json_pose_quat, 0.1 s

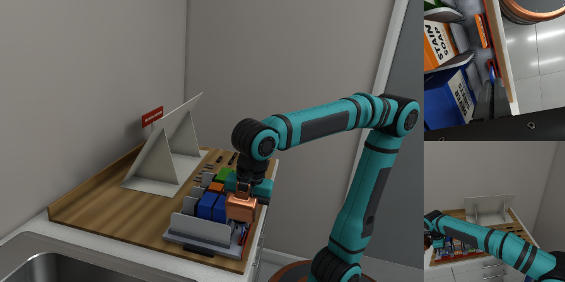R 455 239 87, 0 -1 -100, -96 29 0, 3. Base. Camera 560 901 554, -1 -93 -36, -100 -1 6
{"arm": {"position": [0.455, 0.239, 0.087], "rotation": [0.002, 0.598, -0.802, 0.003], "gripper": 0.003}, "base": [0.000, 0.000, 0.000]}

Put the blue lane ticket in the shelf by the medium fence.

{"arm": {"position": [0.456, 0.238, 0.084], "rotation": [0.001, 0.597, -0.802, 0.002], "gripper": 0.000}}
